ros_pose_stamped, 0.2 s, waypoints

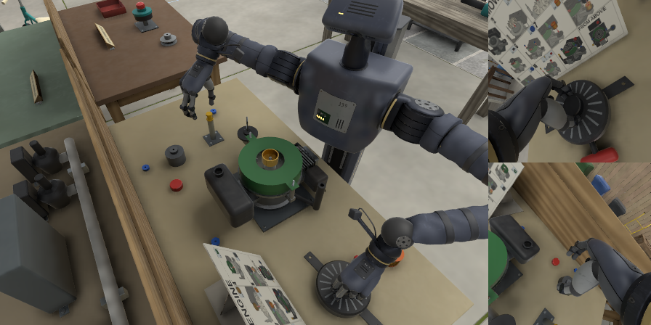R 400 -300 1072, 0 0 -100, 100 -2 0, 63, tips 15 7 124, 24 85 125, 6 86 125, -10 40 66, -21 39 59. L 486 286 808, 0 0 -100, -98 20 0, 42, tips 15 -18 124, 24 -75 126, 6 -75 125, -10 -40 65, -21 -39 59. Base. Camera 837 272 1639, -47 -44 -76, -65 76 -4
right_pose: {position: {x: 0.4001, y: -0.3004, z: 1.0722}, orientation: {x: 0.715, y: 0.699, z: -0.001, w: 0.003}}
right_gripper: {position: 0.0632}
right_thumb: {thumb_x: 0.0152, thumb_y: 0.0075, thumb_z: 0.1243}
right_index: {index_x: 0.0237, index_y: 0.0855, index_z: 0.1252}
right_middle: {middle_x: 0.0060, middle_y: 0.0859, middle_z: 0.1254}
right_ring: {ring_x: -0.0099, ring_y: 0.0399, ring_z: 0.0656}
right_little: {little_x: -0.0210, little_y: 0.0387, little_z: 0.0593}
left_pose: {position: {x: 0.4858, y: 0.2862, z: 0.8079}, orientation: {x: 0.632, y: -0.775, z: -0.001, w: 0.002}}
left_gripper: {position: 0.0416}
left_thumb: {thumb_x: 0.0152, thumb_y: -0.0183, thumb_z: 0.1243}
left_index: {index_x: 0.0238, index_y: -0.0753, index_z: 0.1256}
left_middle: {middle_x: 0.0061, middle_y: -0.0746, middle_z: 0.1250}
left_ring: {ring_x: -0.0101, ring_y: -0.0405, ring_z: 0.0647}
left_little: {little_x: -0.0211, little_y: -0.0392, little_z: 0.0586}
base: {forward: 0.0000, left: 0.0000, turn_left: 0.000}

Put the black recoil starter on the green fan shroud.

right_pose: {position: {x: 0.4003, y: -0.3000, z: 1.0723}, orientation: {x: 0.713, y: 0.701, z: -0.003, w: 0.000}}
right_thumb: {thumb_x: 0.0145, thumb_y: 0.0067, thumb_z: 0.1242}
right_index: {index_x: 0.0237, index_y: 0.0852, index_z: 0.1246}
right_middle: {middle_x: 0.0060, middle_y: 0.0866, middle_z: 0.1255}
right_ring: {ring_x: -0.0099, ring_y: 0.0400, ring_z: 0.0658}
right_little: {little_x: -0.0207, little_y: 0.0387, little_z: 0.0593}
left_pose: {position: {x: 0.4859, y: 0.2862, z: 0.8098}, orientation: {x: 0.632, y: -0.775, z: 0.003, w: 0.001}}
left_gripper: {position: 0.0266}
left_thumb: {thumb_x: 0.0182, thumb_y: -0.0490, thumb_z: 0.1156}
left_index: {index_x: 0.0219, index_y: -0.0605, index_z: 0.1219}
left_middle: {middle_x: 0.0053, middle_y: -0.0612, middle_z: 0.1205}
left_ring: {ring_x: -0.0101, ring_y: -0.0405, ring_z: 0.0617}
left_little: {little_x: -0.0201, little_y: -0.0392, little_z: 0.0556}
